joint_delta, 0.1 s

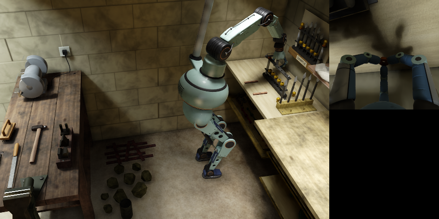R joints -24 56 72 -19 39 -11, 575 233 744, 16 -8 -98, 66 75 5, 19, tips 0 -18 132, 15 8 132, -15 8 132. Torso joints 242. Base. Camera -709 -1612 1963, 16 77 -62, 98 -20 0

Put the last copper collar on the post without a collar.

R486430569463519477485t500503499i494497497m505497497
